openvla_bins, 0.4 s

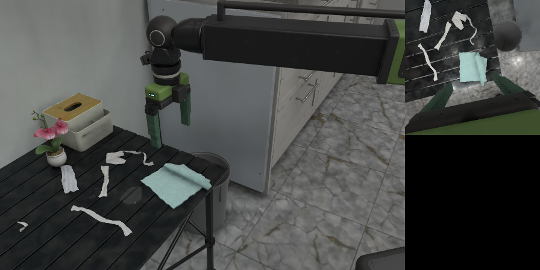R -79 -10 951, 2 83 56, 57 -47 67, 110. Camera 1208, -2 -83 -56

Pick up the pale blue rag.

129 155 146 128 128 128 255
